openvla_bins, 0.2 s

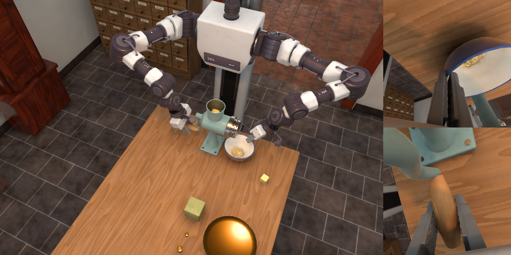R -4 15 1403, 39 57 73, -41 81 -41, 27. L 253 62 1353, -46 45 76, -75 25 -61, 3. Camera 1149, -1 -62 -79

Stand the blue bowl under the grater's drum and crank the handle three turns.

128 128 129 128 129 128 111 128 129 128 129 129 128 79
